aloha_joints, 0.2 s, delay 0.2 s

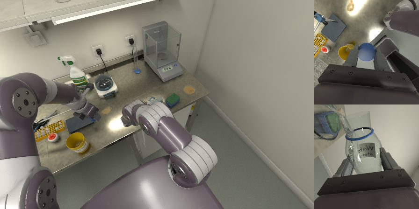R joints -11 85 33 40 100 -97 57, 465 -336 144, -3 -100 5, 19 4 98, 69. L joints -19 33 6 104 6 26 137, 483 31 286, 17 -11 -98, -83 -56 -8, 42. Torso joints 943. Camera 7 -38 908, 50 -30 -82, -51 -86 0
[-0.334, 0.575, 0.108, 1.810, 0.113, 0.450, 2.393, 0.45, -0.185, 1.488, 0.572, 0.699, 1.749, -1.693, 1.002, 0.74, 0.943]

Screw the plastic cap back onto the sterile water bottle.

[-0.334, 0.575, 0.108, 1.810, 0.113, 0.449, 2.393, 0.34, -0.185, 1.484, 0.597, 0.678, 1.764, -1.666, 1.135, 0.64, 0.943]
